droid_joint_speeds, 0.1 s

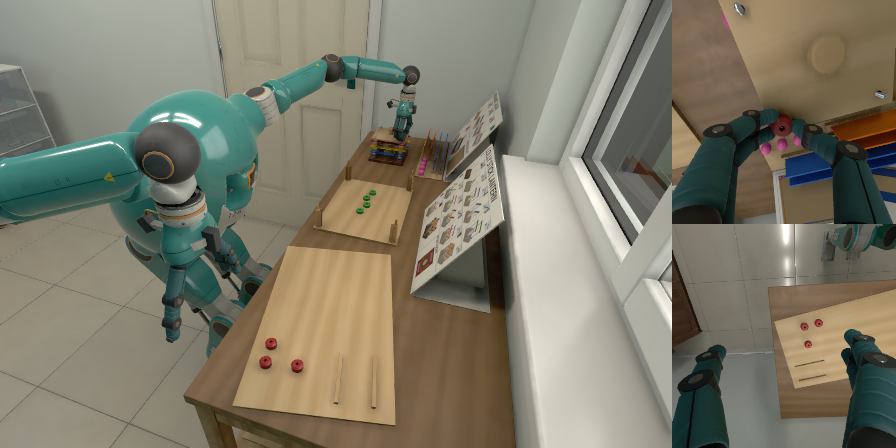R joints 116 122 -68 111 113 -104 -70, 365 -471 251, 0 0 -100, 0 100 0, 126, tips 0 -75 146, 12 74 147, -12 74 147. L joints 125 96 -113 53 -64 82 48, 502 646 122, 1 0 -100, 36 93 0, 14, tips 0 16 144, 12 -14 145, -12 -16 146. Torso joints 345. Base. Camera 673 -791 666, -24 79 -57, 95 31 3

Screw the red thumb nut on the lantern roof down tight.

[0.00, 0.00, 0.00, -0.01, 0.00, 0.00, 0.00, 0.00, 0.000, 0.000, 0.000, 0.000, 0.000, 0.000, 0.000, 0.000, 0.000, -0.15, -0.05, 0.21, -0.05, -0.07, 0.07, -1.73, 1.00, 0.000, -0.029, -0.020, 0.000, 0.010, -0.010, 0.000, 0.010, -0.010, 0.001, 0.000, 0.000, 0.00]
